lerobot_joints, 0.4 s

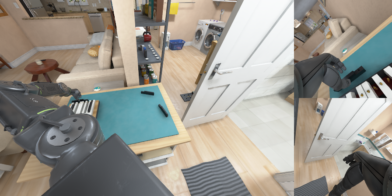R joints 162 31 -135 76 -54 76 -151, 518 -217 1412, 0 0 -100, 100 0 0, 81, tips 13 -10 103, 18 89 104, 3 90 105, -11 90 102, -24 88 86. L joints 83 109 -129 59 128 -17 -11, 154 809 877, 0 0 -100, -54 -84 0, 25, tips 12 -20 104, 18 -58 105, 3 -58 106, -11 -58 102, -23 -60 92. Torso joints 762. Base. Head 42 46. Camera 112 56 1434, 52 46 -72, 67 -74 0
{"right_j1.pos": 161.6, "right_j2.pos": 30.6, "right_j3.pos": -135.0, "right_j4.pos": 75.9, "right_j5.pos": -54.2, "right_j6.pos": 75.7, "right_j7.pos": -151.3, "right_grip.pos": 100, "right_thumb_x.pos": 12.6, "right_thumb_y.pos": -10.4, "right_thumb_z.pos": 103.3, "right_index_x.pos": 17.7, "right_index_y.pos": 89.0, "right_index_z.pos": 104.3, "right_middle_x.pos": 3.3, "right_middle_y.pos": 89.6, "right_middle_z.pos": 105.3, "right_ring_x.pos": -10.5, "right_ring_y.pos": 89.9, "right_ring_z.pos": 102.2, "right_little_x.pos": -23.7, "right_little_y.pos": 87.8, "right_little_z.pos": 85.8, "left_j1.pos": 83.3, "left_j2.pos": 108.9, "left_j3.pos": -128.6, "left_j4.pos": 58.6, "left_j5.pos": 127.9, "left_j6.pos": -17.5, "left_j7.pos": -10.7, "left_grip.pos": 32, "left_thumb_x.pos": 12.4, "left_thumb_y.pos": -20.0, "left_thumb_z.pos": 104.2, "left_index_x.pos": 17.5, "left_index_y.pos": -58.1, "left_index_z.pos": 105.4, "left_middle_x.pos": 3.4, "left_middle_y.pos": -58.0, "left_middle_z.pos": 105.5, "left_ring_x.pos": -10.7, "left_ring_y.pos": -58.2, "left_ring_z.pos": 102.1, "left_little_x.pos": -23.1, "left_little_y.pos": -60.0, "left_little_z.pos": 92.2, "t1.pos": 762.2, "forward.pos": 0.0, "left.pos": 0.0, "turn_left.pos": 0.0, "pan.pos": 41.9, "tilt.pos": 46.0}

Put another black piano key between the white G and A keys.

{"right_j1.pos": 161.6, "right_j2.pos": 30.7, "right_j3.pos": -135.0, "right_j4.pos": 76.0, "right_j5.pos": -54.2, "right_j6.pos": 75.7, "right_j7.pos": -151.3, "right_grip.pos": 100, "right_thumb_x.pos": 12.5, "right_thumb_y.pos": -10.3, "right_thumb_z.pos": 103.3, "right_index_x.pos": 17.8, "right_index_y.pos": 89.0, "right_index_z.pos": 104.3, "right_middle_x.pos": 3.3, "right_middle_y.pos": 89.6, "right_middle_z.pos": 105.3, "right_ring_x.pos": -10.6, "right_ring_y.pos": 89.9, "right_ring_z.pos": 102.2, "right_little_x.pos": -23.7, "right_little_y.pos": 87.8, "right_little_z.pos": 85.8, "left_j1.pos": 90.3, "left_j2.pos": 107.5, "left_j3.pos": -136.6, "left_j4.pos": 55.9, "left_j5.pos": 130.6, "left_j6.pos": -16.5, "left_j7.pos": -13.2, "left_grip.pos": 18, "left_thumb_x.pos": 12.5, "left_thumb_y.pos": -25.0, "left_thumb_z.pos": 104.2, "left_index_x.pos": 17.5, "left_index_y.pos": -52.0, "left_index_z.pos": 105.4, "left_middle_x.pos": 3.4, "left_middle_y.pos": -50.1, "left_middle_z.pos": 105.6, "left_ring_x.pos": -10.7, "left_ring_y.pos": -52.0, "left_ring_z.pos": 102.1, "left_little_x.pos": -23.2, "left_little_y.pos": -53.8, "left_little_z.pos": 91.2, "t1.pos": 762.2, "forward.pos": -0.1, "left.pos": 0.0, "turn_left.pos": 0.0, "pan.pos": 41.9, "tilt.pos": 45.9}
